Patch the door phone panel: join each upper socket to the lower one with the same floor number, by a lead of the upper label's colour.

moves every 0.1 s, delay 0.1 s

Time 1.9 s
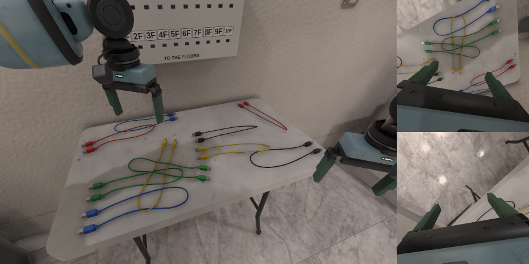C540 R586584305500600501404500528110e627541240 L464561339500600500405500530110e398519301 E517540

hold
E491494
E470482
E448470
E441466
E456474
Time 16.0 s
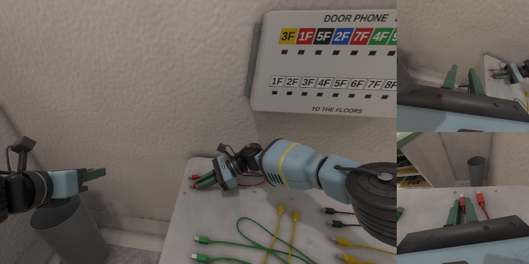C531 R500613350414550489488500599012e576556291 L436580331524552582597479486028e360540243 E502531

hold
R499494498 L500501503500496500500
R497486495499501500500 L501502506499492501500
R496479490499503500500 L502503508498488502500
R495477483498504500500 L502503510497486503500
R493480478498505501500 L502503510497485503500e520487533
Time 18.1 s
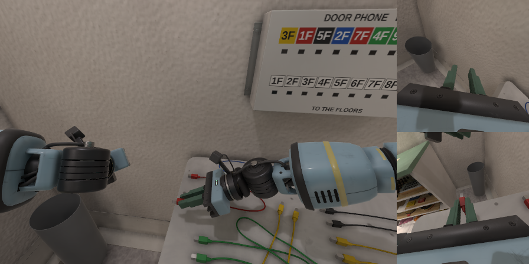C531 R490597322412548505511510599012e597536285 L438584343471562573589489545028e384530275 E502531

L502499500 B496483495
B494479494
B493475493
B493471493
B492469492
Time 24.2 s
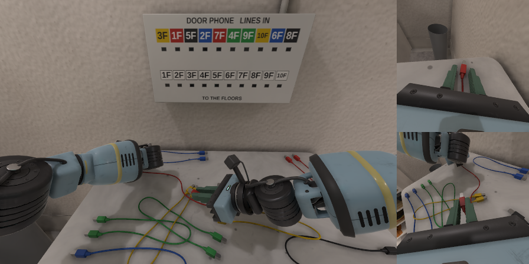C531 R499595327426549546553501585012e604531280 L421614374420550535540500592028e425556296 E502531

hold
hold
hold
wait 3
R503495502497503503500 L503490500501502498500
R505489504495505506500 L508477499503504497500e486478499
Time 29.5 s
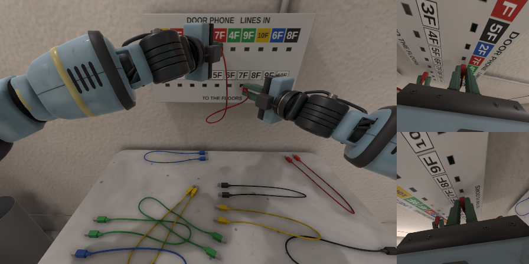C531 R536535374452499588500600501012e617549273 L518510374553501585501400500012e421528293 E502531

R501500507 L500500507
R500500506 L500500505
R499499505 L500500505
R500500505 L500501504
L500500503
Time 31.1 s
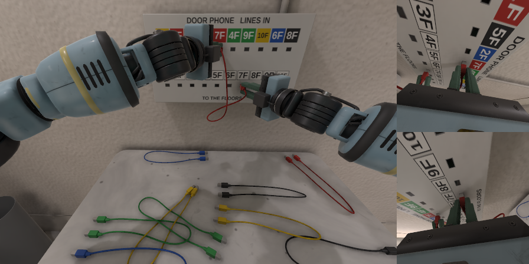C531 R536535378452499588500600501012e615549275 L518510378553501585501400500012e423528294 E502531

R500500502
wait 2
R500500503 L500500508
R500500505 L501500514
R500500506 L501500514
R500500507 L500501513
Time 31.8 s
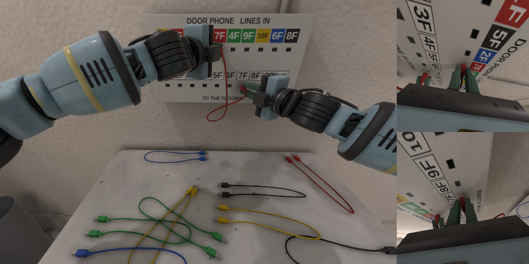C531 R536535379452500588500600501012e615548275 L518510380554501584501400501012e425528294 E502531

R500500509 L500500513
R500500512 L500500512
R500500514 L500500508
R500500515 L500500504
R500500513 L500500503
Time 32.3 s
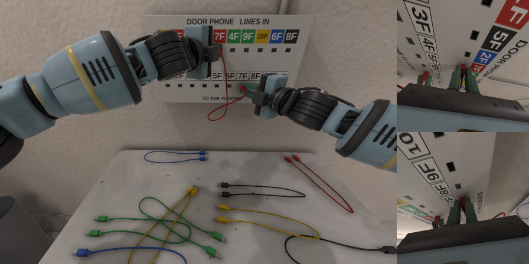C531 R536535381451500587500600500012e613547277 L518511381554501584501400501012e425528295 E502531

R501500512 L501500503
R501500508
R500499504
R500499504
hold
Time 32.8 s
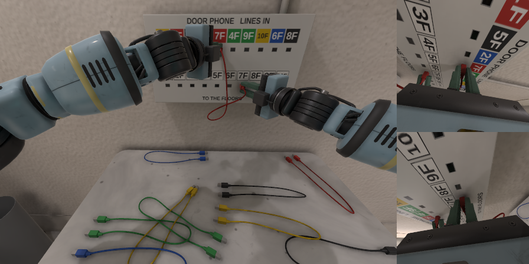C531 R536535380451500587500600501012e614548276 L518510380553501585501400501012e425528294 E502531

hold
R500500501 L500500501
R500500498 L500500498
R500500497
hold
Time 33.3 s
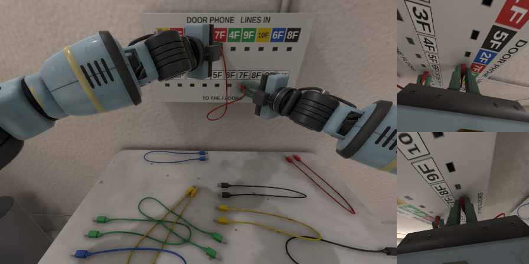C531 R536534380452499588500600501012e614548275 L518510380553500585501400500012e424528293 E502531

L500500498
hold
R500499497500500500516 L500500497500500500516
hold
hold
hold
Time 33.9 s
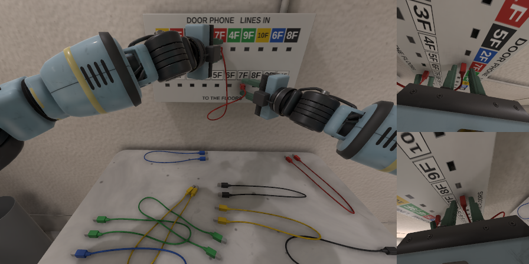C531 R536534379452499588500600501028e614548275 L518510379553500585501400500028e424528294 E502531

hold
R501500500 L499500500
R504500497 L497500497
R510500484 L489500485
R515500474 L483500475e472498493
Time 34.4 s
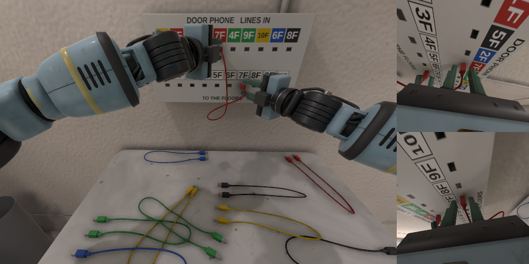C531 R537534378452499588500600501028e615548275 L517511378553501585501400500028e423528294 E502531

R510500480 L488499481
hold
R501501501 L501501501
hold
hold
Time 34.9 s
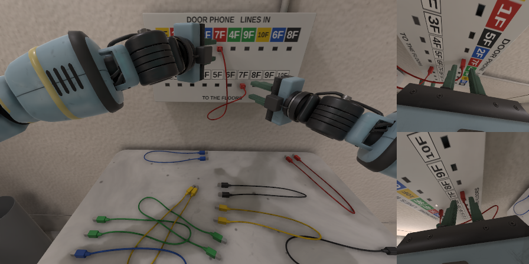C531 R541534371452499588500600501028e621549269 L513510372553501585501400500028e416528292 E502531

hold
L500500499
R500500500 L501500499
hold
L500499500
hold
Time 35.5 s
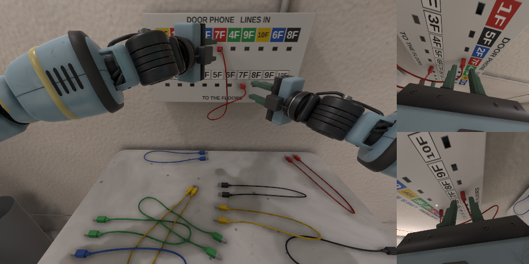C531 R541534371452499588500600501028e621549269 L513510371553501585501400500028e416528292 E502531

hold
R508500490 L495500493
R516500478 L489500485
R522499467 L483500477
R524500462 L481500473
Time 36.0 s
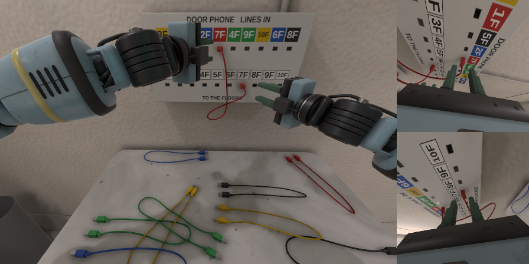C531 R544534367452499588500600501028e625549265 L510510368553501585501400500028e412528291 E502531

R524505462498502496500 L479500472
R521511466496505492500 L480502472500500501500
R517514472494507489500 L480507473500500504500
R513517478493508488500e509487484 L481514476500500508500
R512518481492508488500 L482518480500500511500
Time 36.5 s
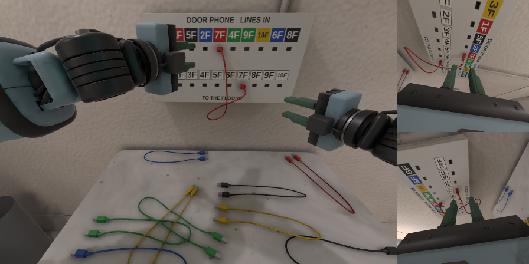C531 R557539347460510591512599494028e637547249 L498512352553502585505400500028e398529285 E502531

R512519482492508487500 L484520483500499512500
R512519482491508487500 L485521485500499512500e484494487
R512519482490508488500 L485521485500499513500
R511519483490507488500 L485520486500500513500
R511519484489507488500 L486520487500500512500
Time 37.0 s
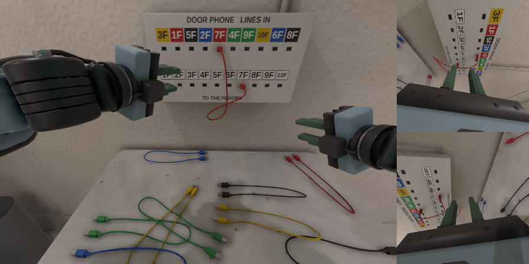C531 R564550336479533592532591475028e639542244 L489523343550514585528404499028e388526277 E502531

R511519484489507489500 L486521488500499512500
R511520483488507490500 L486520487500499512500
R511520483488506490500 L487520487500499512500
R510520483488506490500 L487520488500499512500
R510521483487506490500 L487521489500499512500
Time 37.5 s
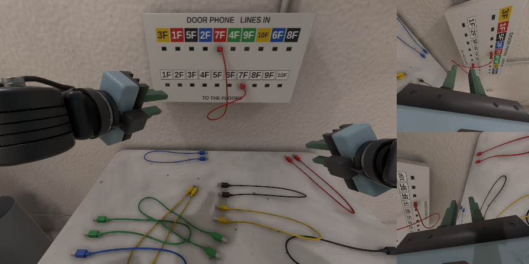C531 R570560327499554584545575452028e638540245 L482534336545524586549413499028e382526272 E502531

R511520484486506491500e496493507 L487520489500499512500e491496491
R510517487488504493500e497494504 L489517490499500510500
R507513490491503495500 L491513492499500508500
R504508494495502497500 L495508496
L499502499500500501500
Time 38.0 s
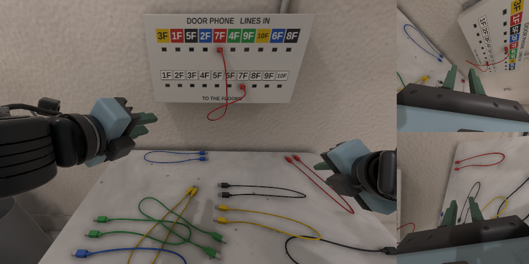C531 R575570320514569571549557434028e637538249 L475544331539532586564423500028e378526268 E502531

hold
hold
hold
B500501501
B501505502
B502509504
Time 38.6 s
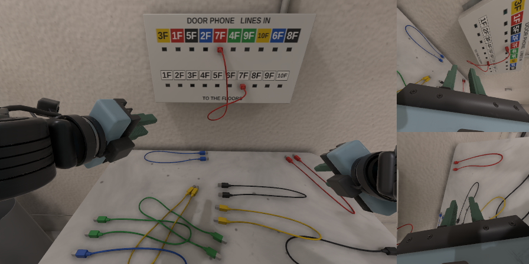C531 R575570320514570570549557434028e637538249 L475544330539532586564423499028e378526268 E502531

B503513506
B503517509
B503521510
B504524511
B505526513
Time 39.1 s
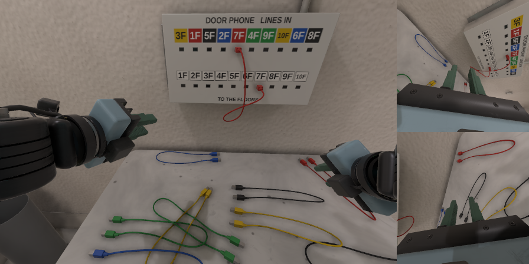C531 R575570320514570570549557434028e636538249 L475544330539532586564423500028e378526268 E502531

B506529514
B506531515
B506533516
B506535517
B506537518
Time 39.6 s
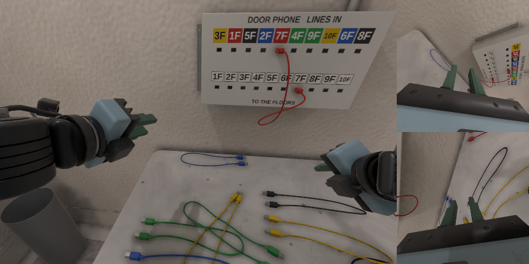C531 R575570320514570570549557434028e639538247 L475544330539532586564423500028e380526268 E502531

B507538518
B507538518
B507538518
L501500500 B507538519
B507538518
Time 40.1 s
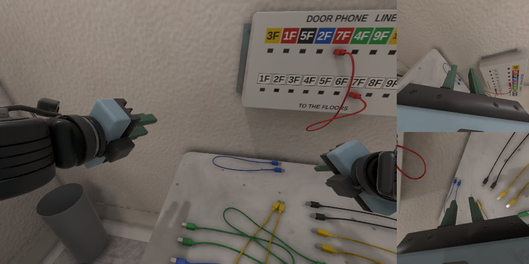C531 R575570320514570570549557434028e639538247 L475544330539532586564423499028e380526268 E502531

B506537517
B506535517
B506533516
B506531515
B505529514
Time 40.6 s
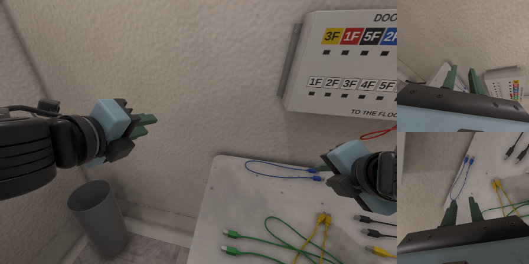C531 R575570320514570570549557434028e639538248 L475544331539532586564423499028e380526268 E502531

B505526513
B504523511
B504520510
B503517508
B502513506
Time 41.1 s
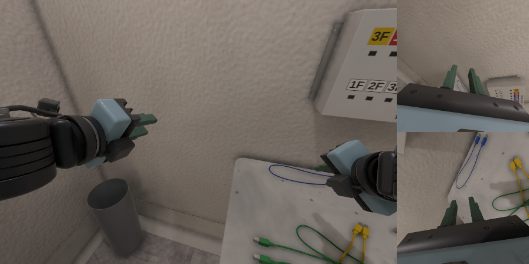C531 R575570320515570570549557434028e638538248 L476544331539532586564423499028e379526268 E502531

B502509504
B501505503
hold
hold
R507502506499504498500 L496505502500501502500
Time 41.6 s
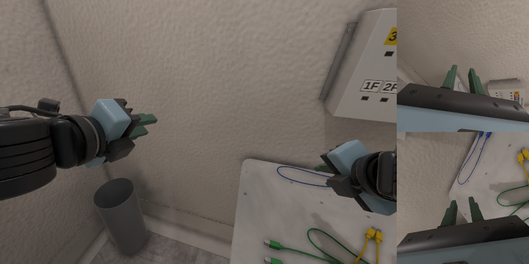C531 R575570320514570570549557434028e637538249 L475544331539532586564423499028e378526268 E502531

R513505515498509496500 L491511505500502504500
R518508522497512495500 L486517508499503506500
R523510526496514494500 L484520509499504508500
R527513529495516493500 L482520509499504508500
R527516530494516492500 L482520508499504508500
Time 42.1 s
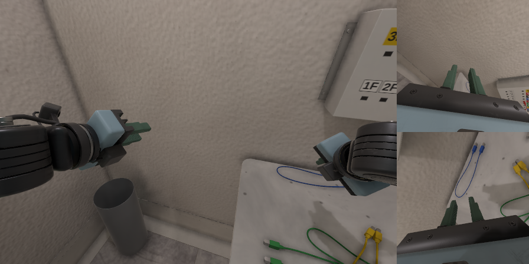C531 R584574331534571562539549422028e632538256 L469551334540537584572430496028e374529265 E502531

R528519532494515492500 L482519507500504509500
R529522533494514492500e479503524 L482518507500504509500
R529525532493512491500e477503524 L482516506499504509500
R527525529493511491500 L482514505499504509500
R525522522493512491500 L481512504500503509500
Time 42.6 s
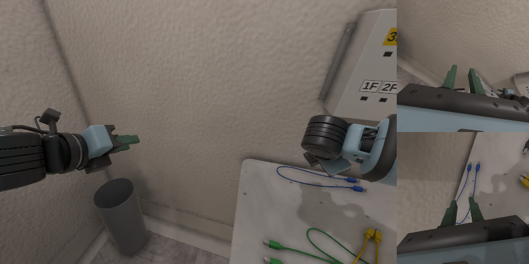C531 R600586348558571540523533408028e622541269 L459561338540544581582443491028e369533259 E502531

R523516515493513490500 L482512502500503509500
R521510509493513490500 L483511500500503509500
R519506504492513491500 L483511499500503509500
R517504500492513491500 L484512496500503509500
R516503497492513491500 L485513493501503509500
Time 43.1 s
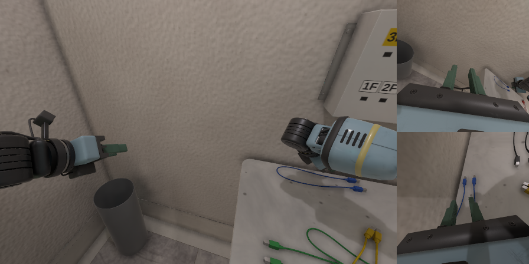C531 R611593354575564516505518402028e608545280 L451567338537550579589456486028e365534253 E502531

R518506495492514492500 L486516489502503508500
R520511495492513493500 L488517486502503508500
R521516495493510495500 L491515486502503507500
R519519495496507497500 L494511489502502505500
R514517496498504498500 L496508492501501503500
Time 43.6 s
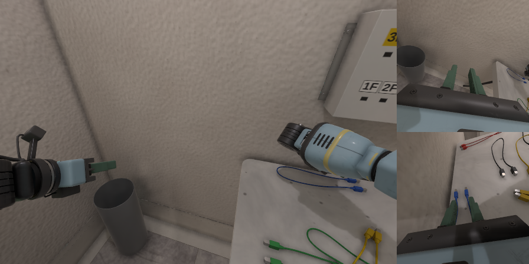C531 R621598352584553488483504401028e595552286 L444575332534552578593471480028e361538246 E502531

R508512498 L498505495500501502500
L499502497
R501501500
L500500500
hold
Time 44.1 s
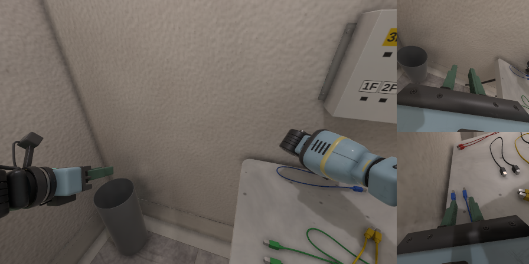C531 R625603351584551484480502402028e593556286 L442577330533553578594474478028e360540244 E502531

hold
hold
R499500501 L499501500
L499501501
hold
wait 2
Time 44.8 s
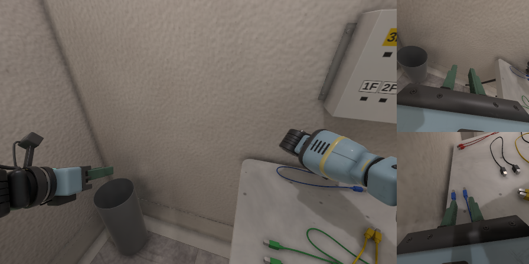C531 R625603351584552484480502402028e593556286 L442578330533553578594474478028e360540244 E502531

R509503497499500500500
R519507494
R527514492498501499500 L500500500
R528520492498502499500
R520520494
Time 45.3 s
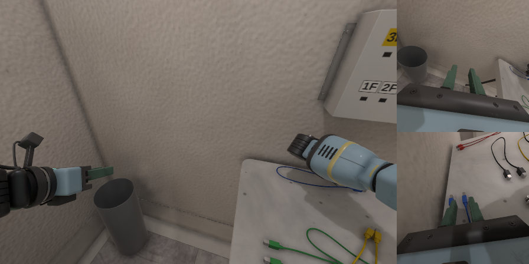C531 R634607348584551482479500402028e596557285 L442578330533553578594474478028e360540244 E502531

R511517497
R504512499
R501508499
hold
hold
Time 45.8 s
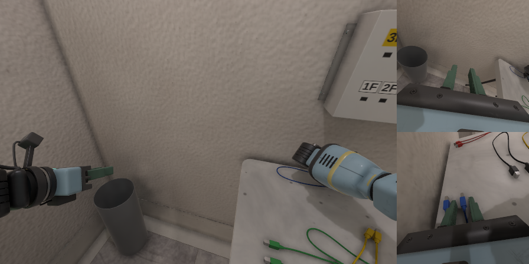C531 R638613347585550481478501402028e596562285 L442578330533553578594474478028e360540244 E502531

R500503500499500501472
hold
hold
hold
hold
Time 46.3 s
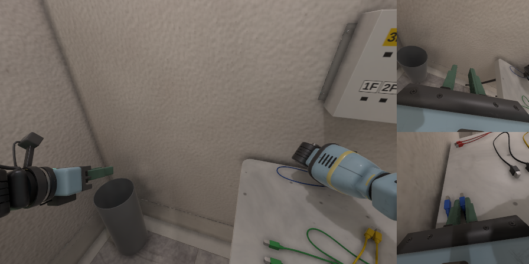C531 R638613348585550481478500402012e595562285 L442578330533553578594474478028e360540244 E502531

hold
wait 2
R494494498500496501500e516487497 L502501500500499500500
R486485498501492500500 L504502501500498500500
R479482498502488500500 L507502501499497500500e506492511
R473485499502485500500 L508503501499497500500
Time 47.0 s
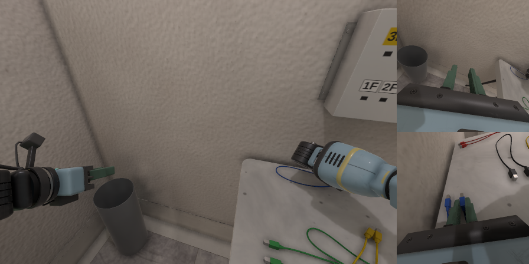C531 R635610347586550487484501401012e601557282 L443578330532553579594474479028e361539245 E502531

R471488499502483500500 L508503501499497500500
R470491499503483500500 L508504501499497500500
R470493498503483500500 L508503501499497500500
R470494499503483500500 L508504502499496500500
R470495499503483500500 L508504502499496500500
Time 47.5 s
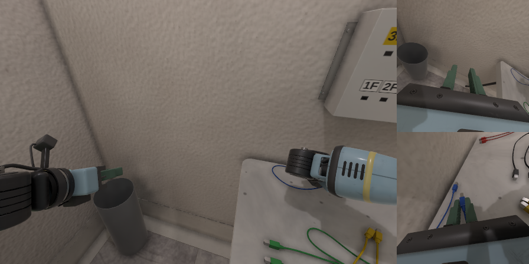C531 R618603346585550520519507402012e612550277 L448580331527554579595473486028e364536252 E502531

R470496499503483500500e507493495 L508504501499497500500
R470496500502482501500e505492496 L508503501499497500500
R471497499502482501500e506493495 L508504501499497500500
R471497499503483501500 L508504502499497499500
R470498499503483501500 L508504501499497499500
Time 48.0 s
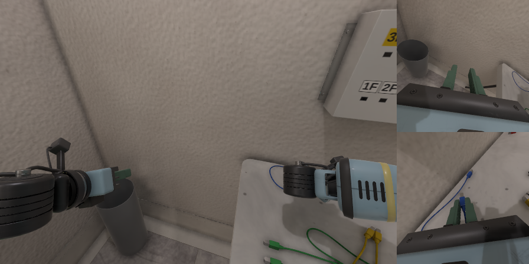C531 R601602345573548549550512414012e616546274 L452582332522556580596473493028e369535259 E502531

R470497500502482502500 L508503501499497500500
R471498499502482502500 L508504501499496500500
R470498499502483502500 L508504502499496500500
R470498499502483502500 L508503502499497500500
R471498500502482502500e504497496 L508503501498497500500
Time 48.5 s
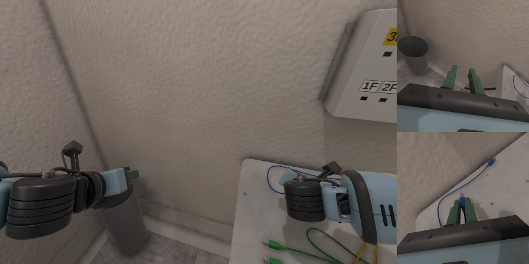C531 R584600345551548572575517436012e619545271 L456584332517557580596472499028e374535266 E502531

R471499499502482502500e503496497 L508504501499497500500
R470499499502482502500 L508504501499497499500
R470499499502482503500 L508504501499497499500
R471499500502483503500 L508503502499497500500
R472500499501483503500 L508503502499497500500
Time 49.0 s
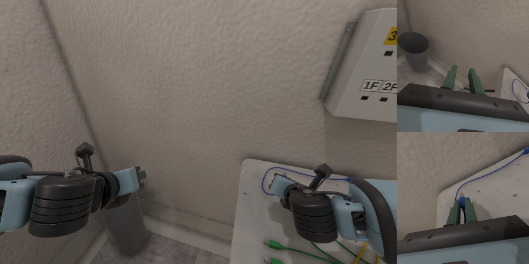C531 R568599344522546586591523464012e621544269 L461586333513559580596472506028e380534272 E502531

R475500500501485502500 L507503501499497500500
R481499500501488502500 L505503500499498500500
R490500500500494501500
L501500500500499500500
hold
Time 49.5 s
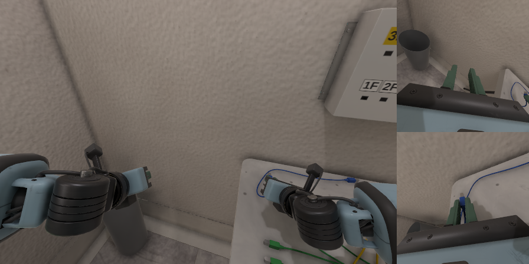C531 R558599344503546589595525484012e623545268 L463587333510560579595472510028e384534276 E502531

R500500500
hold
B500499500
B499497499
B499494498
B499491497
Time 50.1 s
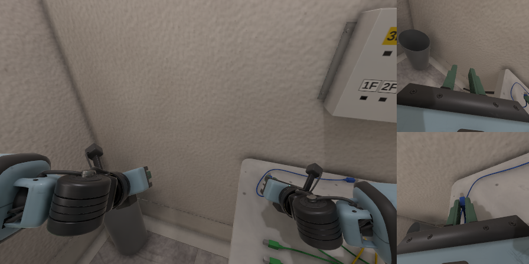C531 R558599344503546589595525483012e622545268 L464587333509560579595472510028e384534276 E502531

R501500500 B498488496
B497486495
B497483494
B497481493
B496479493
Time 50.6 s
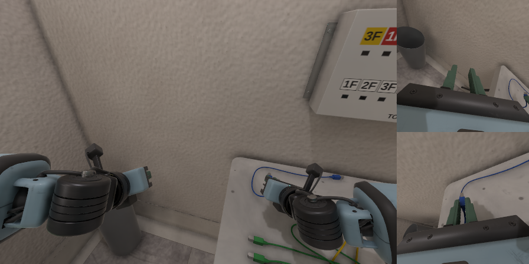C531 R558599344503546589595525483012e621545269 L464587333509560579595472510028e383534277 E502531

B496477492
B496475492
B495473491
B494471490
B494469489
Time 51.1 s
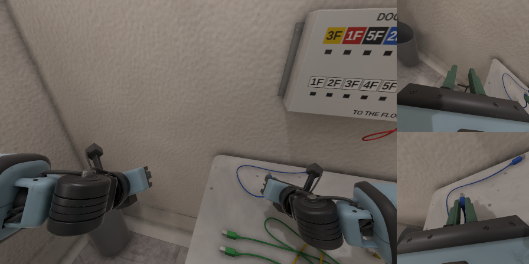C531 R558599344503546589595525483012e621545269 L463587333509560579595472510028e383534276 E502531

B494467489
B494466488
B494465488
B494464488
B493463487
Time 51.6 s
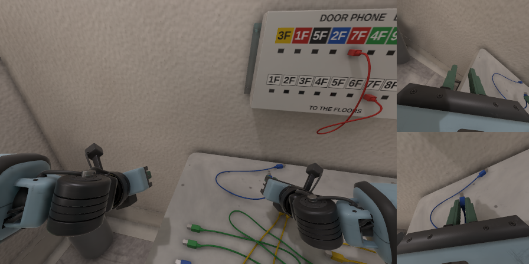C531 R558599344503546589595525483012e623545268 L463587333509560579595472510028e384534277 E502531

B493462487
B493462487
B493461486
B492461486
B492460486
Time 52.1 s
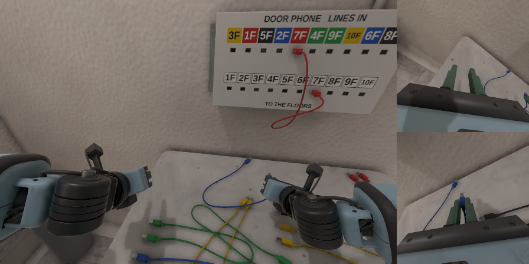C531 R558599344503546589595525483012e620545269 L463587333509560579595472510028e382534276 E502531

B493460486
B493460487
B493461487
B493462487
B493463487
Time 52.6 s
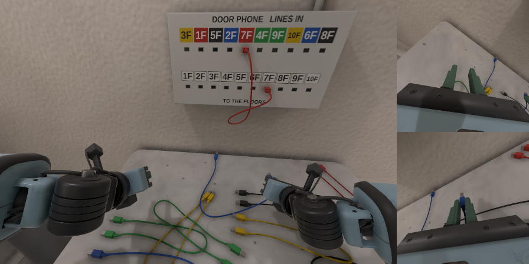C531 R558599344503546589595526483012e620545269 L463587333509560579595472510028e382534276 E502531

B493463487
B493464487
L500500500 B494465488
B494466489
B494468489
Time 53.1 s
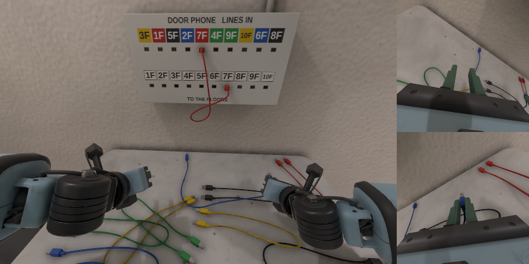C531 R558599344503546589595526483012e622545268 L463587333509560579595472510028e384534277 E502531

B494470490
B495472490
B496474491
B496476492
B496478492
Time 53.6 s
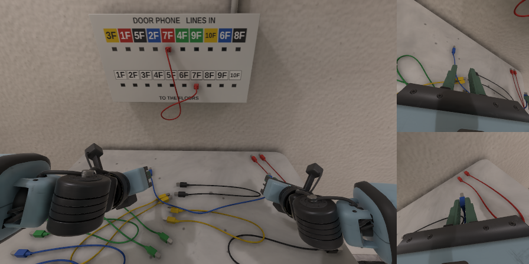C531 R558599344503546589595526483012e621545269 L463587333509560579595472510028e383534276 E502531

B496480493
B497483494
B497485495
B498487495
B498489496
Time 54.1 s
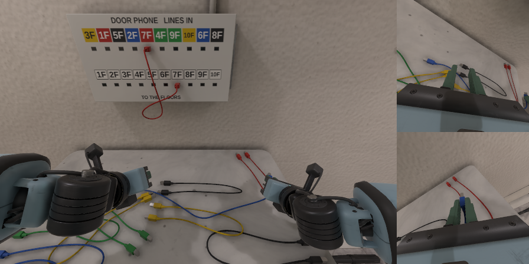C531 R558599344503546589595525483012e622545268 L463587333509560579595472510028e384534276 E502531

B499492497
B499495499
hold
hold
hold
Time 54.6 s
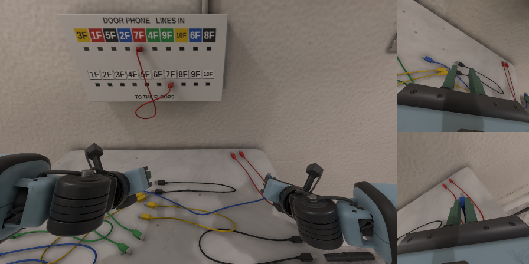C531 R558599344503546589595526483012e622545268 L463587333509560579595472510028e384534277 E502531

hold
hold
R498499495500496500500 L504501502500499501500
R495499489501491499500 L507503504501497502500
R493499484502487498500 L510504505501496502500
R491499481502484498500 L511504506501496502500
